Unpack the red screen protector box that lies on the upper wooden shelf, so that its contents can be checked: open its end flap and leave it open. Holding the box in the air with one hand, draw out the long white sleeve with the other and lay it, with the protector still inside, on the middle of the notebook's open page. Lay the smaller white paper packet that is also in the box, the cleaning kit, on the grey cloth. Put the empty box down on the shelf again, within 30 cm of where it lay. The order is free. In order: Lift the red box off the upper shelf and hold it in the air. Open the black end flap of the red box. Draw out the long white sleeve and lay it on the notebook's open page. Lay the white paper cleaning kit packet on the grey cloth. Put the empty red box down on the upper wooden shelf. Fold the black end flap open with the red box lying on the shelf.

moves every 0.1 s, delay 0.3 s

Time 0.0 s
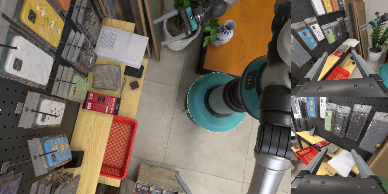C583 R511695333408522469466491594080e621673390 L516671198448525582585520549080e599691174

hold
R498501498498501499500 L500501502502499499500
R494503494495502498496 L499503506505497498496
R489506490492504498500 L498505509509495497500
R486508487489505497500 L499507512512494495500
R487509483487505495500 L499508514514493494500
R489509481487506495495 L498508515515492494495
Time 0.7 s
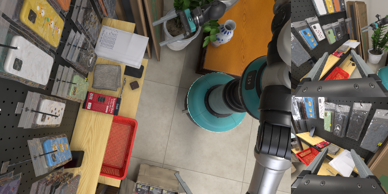C583 R509696331407522470468496595076e620675390 L515672200446521581584515552076e600693176

R492509480487506496500 L498508514515493494500
R495508480487506496500 L498508514514493494500
R495509480487506495500 L498508514514493494500
R495509480487505495496 L498508513514492495496
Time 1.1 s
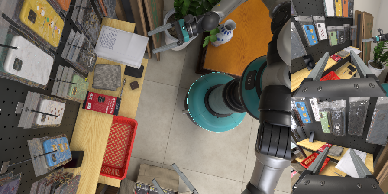C583 R504700324406523473477516596071e613689383 L514675206438509578578496562071e606700183

R494509480487505496500 L498508513514492495500
R494509480487506496497 L498508514514493494497
R494509481487506495500 L498509514514493494500
R493509482487506495500 L498509513514493494500
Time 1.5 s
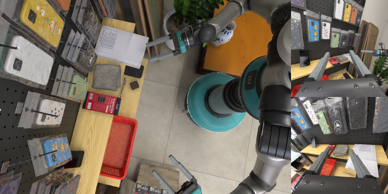C583 R501704315406524477487537592067e609701373 L513679212430498571569475568067e612706192

R492509481487506496500e495520466 L498509513514493494500
R491510480487506496496e496518465 L498509512514493494496
R491509481487506496500e495515467 L498509512514492494500
R492509481487506496497e495513468 L497509512514492494497
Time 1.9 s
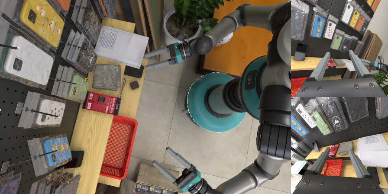C583 R498708306406527480498555583064e606711360 L512682218422490562559454567064e618710202

R492509482487505495500e496511468 L496509511514493495500
R492508482487505495500e496508468 L494509509514493495500
R491507481487506496500 L492510508514493494500
R491506480487506496495 L491510507514493494495
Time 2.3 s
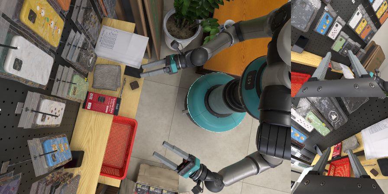C583 R495712298406529483509570570057e604718345 L511686223414485550546435561057e624712212

R492506481487506495500 L488510506514493494500
R492506481487506495500 L487510507514493494500
R493506483489505496500 L488509507512493495500e501499498
R494506487492504497500 L491506508509494496500e504492470
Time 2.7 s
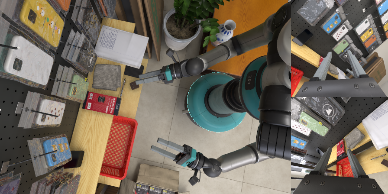C583 R491715289407532485520582553052e602721331 L507691226408483536534420549052e626713221

R495505489493503498500 L492502508508496497500e499484439
R496504490493503498497 L494505507507497497497e489474425
R497502494495502499497e496499497 L498508503504497497500e489479448
R499501498e493500512 L500505500e495491481
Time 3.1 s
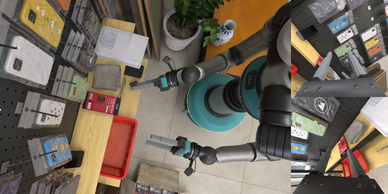C583 R488718282407535486528588539052e600721319 L502694230404484525525410537052e627713218

R500501500e491499516 L500501501501499499500e498498496
R497504493495502498500e493498500 L500504506506497498500e497500498
R494508486490504496500e495498484 L502507512510495496500e496505505
R495507488493503497500e494498491 L501506510508496496500
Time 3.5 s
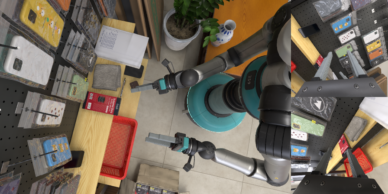C583 R487719280408536487530590533049e598721318 L501696231403486521521408533049e623705197

Re492499507
R499501499499500500496e491498514 L501501502501500500496
R497505492495502498500e493498501 L509504507505497498500e513506522
R494509486490504497500e493497490 L516508514510494496500e524508541
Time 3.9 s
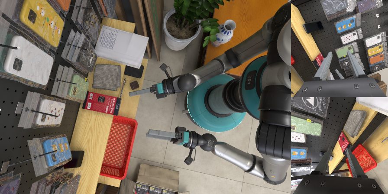C583 R485721276408538487534591523049e596720316 L501698235402488514515404523049e622706198

R495507488492503498500e491497497 L512506512508496497500e518506534
Re489497509 L504502505503499499500e507502514
R499501499499501499500e489497514 L501501501501500499500e502500504
R499503496497501499500e493498504 L506502504503498499500e509500516
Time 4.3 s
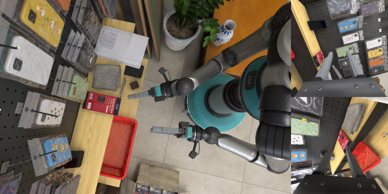C583 R483724272409539486538592513045e592719317 L506700239401491508510402514045e628709208

R497506493495502498500e497499493 L510504508506497498500e516500531
R498504494496502498500 L508503507505498498500e513499525
R499501497
hold
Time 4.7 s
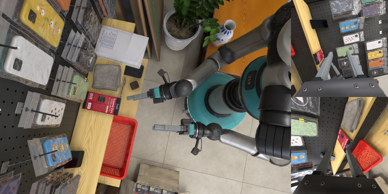C583 R482725271409540487539592509045e588718320 L508701241400492506508401510045e631709214

hold
R500500500 L500501500
R500505500e500505501 L500505500e500505501
R500513500e500513501 L500513500e500513500
R500519500e500519501 L500519500e500519499
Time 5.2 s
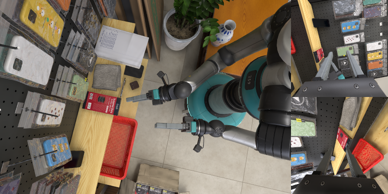C583 R482725269410541487540591506045e588718317 L509702242400493504507401507045e634709221

R500520500e500521500 L500520500e500521500
R500517500e500519500 L500518500e500519498
R500510500e500511500 L500510500e499511498
hold
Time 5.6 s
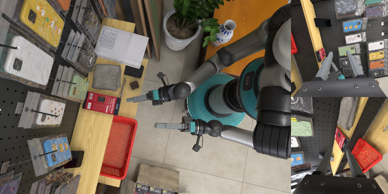C583 R482731269410541487540591506045e588723318 L509707242400493504507401507045e634714221

hold
hold
hold
R499501500500500501497
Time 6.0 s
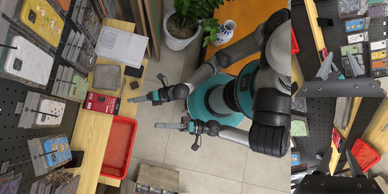C583 R482735269410541487540591506045e588728318 L509712242400493504507401508045e634719221

R496504500499500504500
R493507499499500507500
R489511498499500511500
R488513497498500513500e505501493
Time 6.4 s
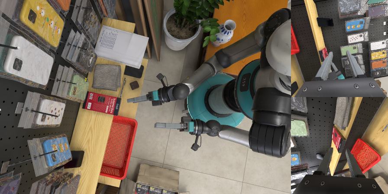C583 R481736269409539487539592506042e588728318 L509712242400493504507401508045e634719221

R493509497498499509500e499500501
Re494499509
R499501501500500501497e491498511
R495505500500501505500e496498500
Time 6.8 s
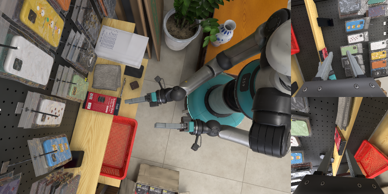C583 R477741269404525486524597503042e590728316 L509712242400493504507401508045e634719221

R490510499499501510497e498498490
R488512496498500511500e494497488
R486510496498499510497
R485505496499499508500
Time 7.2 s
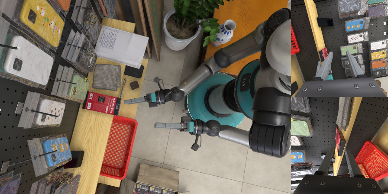C583 R475742268403518486517598503036e588728318 L509712242400493504507401508045e634719221

R485501496499500506500e475487499
R489500498499500504500e479488502
Re487493504
R499500501
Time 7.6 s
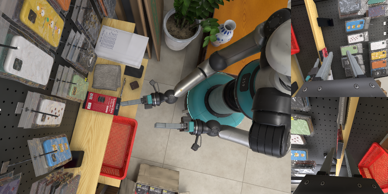C583 R469746267401504485504600501033e582725314 L509712242400493504507401508045e634719221

R498500501e493496504
R495500499500500501500e490494501
R494501499
hold
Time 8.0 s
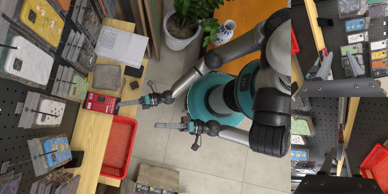C583 R467746266401501485501600500033e575722315 L509712242400493504507401508045e634719221

hold
R500500500500500500467
hold
hold
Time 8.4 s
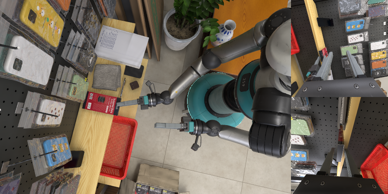C583 R465746266401500485500600500033e572720315 L509712242400493504507401508045e634719221

hold
hold
hold
R502493500500500501500 L499500500
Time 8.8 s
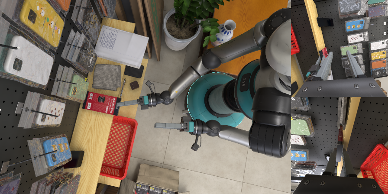C583 R465746266401500485500600500017e572720315 L509712242400493504507401508045e634719221

R504486501500500502500 L497500500e498501502
R506479501499499503500 L496500500e496502501
R508475500499497504500 L495500500
R509476497499491504500 L494500500
R510478494500485503500 L494499500
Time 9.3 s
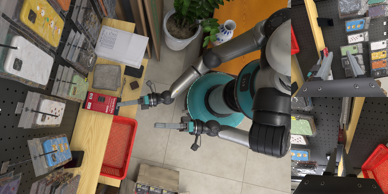C583 R466743266401499485499600500017e573720316 L509712242400493504507401507045e634719221

R511481493500483502500 L495500500
R511483493500483502500 L495500500
R510485493499482502500 L494500500
R511486492500482501500 L494500500500500500503
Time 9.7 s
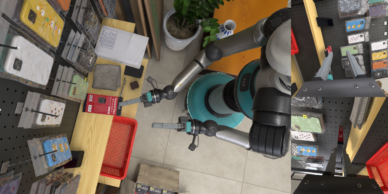C583 R470733265404494472494600499017e576722326 L506712242400493504507401508045e630721219

R511485493500482501500 L495499500
R511485493500482502500 L495499500
R511486493500483501500 L494500500
R511486493500483501500 L495500500
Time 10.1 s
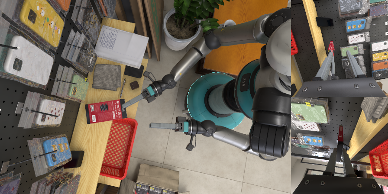C583 R475726262415492448493600497017e574719339 L504712242400493504507401507046e627722217

R511485494499482501500 L496500501
R511486495499482501500 L497500501
R512486494500482501500 L498500500
R512486494500483500500
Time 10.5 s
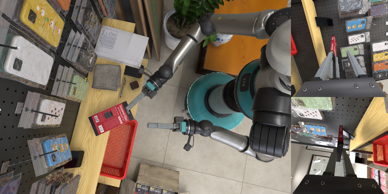C583 R480720259432491428492600495017e564705350 L501711242400493504507401507048e624723216

R511489495500486500500
R508492497500489500500
R504495498500494500500
hold
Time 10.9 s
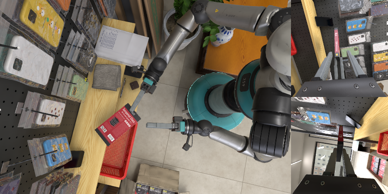C583 R485714256453490412492599493017e553688353 L500711242400493504507401507048e623724215

hold
R500500500
L499500500500500500497
L491499500499500500497
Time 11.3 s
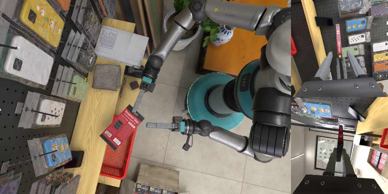C583 R487711256463490408493599493017e551683352 L500711242400493504507401507048e623724215

L481498499499500500494
L472498500
L468498501500500500492
L469498501
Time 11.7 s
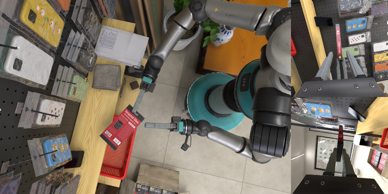C583 R487711256462490408493599493017e551683352 L498711242400493504507401508041e621724214

L475499501
L486499501
hold
hold
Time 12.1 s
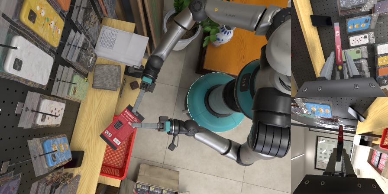C583 R487711256462490408493599493017e551683352 L484710242400493504508401508032e606727211

L501501500500500500468
hold
hold
hold
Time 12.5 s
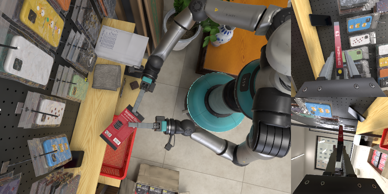C583 R487711256462490408493599493017e551683352 L482710242400493504507401508032e601728211

hold
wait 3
R500500500500500500516
hold
hold
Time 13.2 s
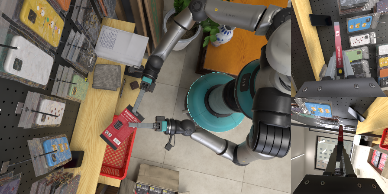C583 R487711256462490408493599493017e551683352 L482710242400493504507401508016e602728211

hold
hold
hold
R500500499502503499500
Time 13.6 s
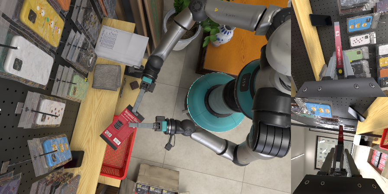C583 R487711256462490408493599493033e551683352 L482710242400493504507401508016e602728211

R499500499506508496500
R500500500509510494500 L500499500
R502500500509511494500
R505499498508509494500
R508499495506505495500
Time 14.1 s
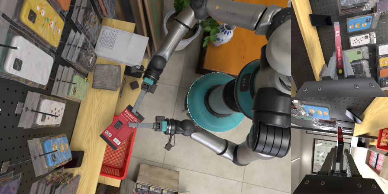C583 R487711255455497411496600499033e552684354 L482710242400493504507401508016e602728211

R504501501505505496500e534556483
R501503505505506497500e528543481
R500503506505506496500e519527483 L500500500
R501502503506508494500e515522480
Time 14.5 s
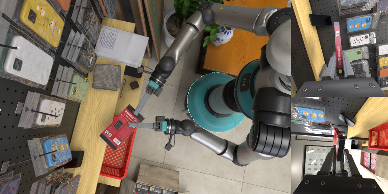C583 R490711254446511417505599510033e563699357 L482710242400493504507401508016e602728211

R502504502508510493500
R502506502506508495500
R501507502502504498500
R502506502
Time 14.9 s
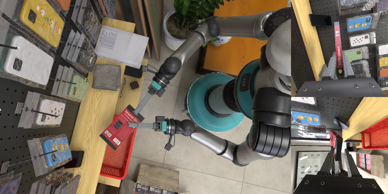C583 R490712256439523424514597518033e573714349 L482710242400493504507401508016e602728211

R503505503 L500498500501500500500
R504504504
R504505505
R505506505
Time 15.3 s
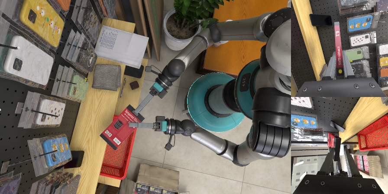C583 R491714257435526429517596520033e576718344 L482711242400493505507401509016e602728211

R505507505501500499489 L499498499
R503504503
R502500501500499500483
R500499500
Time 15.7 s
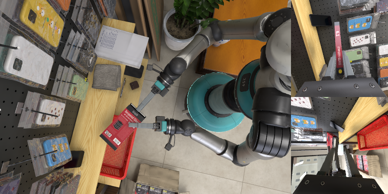C583 R492715259435527429518596520033e578718346 L482710242400493504507401508016e602728210

R498499498
R495499495
R493498492
R495499493
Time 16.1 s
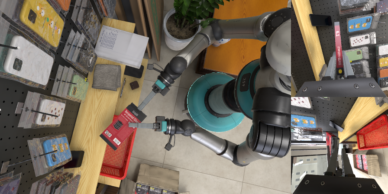C583 R493715259436527429518596520012e578718347 L482710242400493504507401508016e602728210

hold
hold
hold
Le503502508
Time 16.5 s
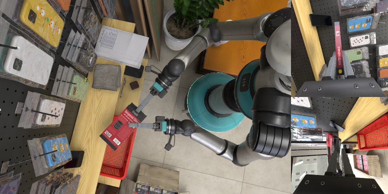C583 R491715257436527429518596521012e576718345 L482710242400493504507401508016e602728210

Le507505519
Le508505524
Le507504523
Le506504522
R500500500497500503500 L501496501497500503500
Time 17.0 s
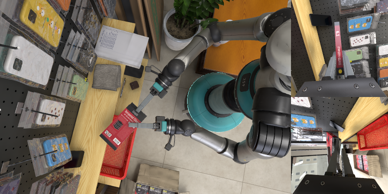C583 R491715257436527429518596521012e576718345 L482710242400493504507401508016e603729214

R500500500492500507500 L502489502492500508500
R500500500489500510500 L502486503489500511500
R500498500488500511500 L503484504488500511500
R500497501488500511500 L504484505489500511500
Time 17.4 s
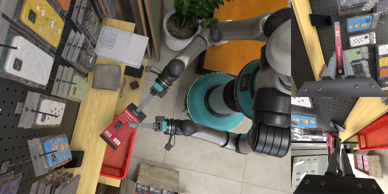C583 R491715256435525428516597519012e577718345 L482710242400492504508401510016e606731223

R500497501488501510500 L504484506489500512500
R500497501489501510500 L504484507489500512500
R501497501489500510500 L505485507489501511500
R501497501489500511500e491494500 L506486508490501511500
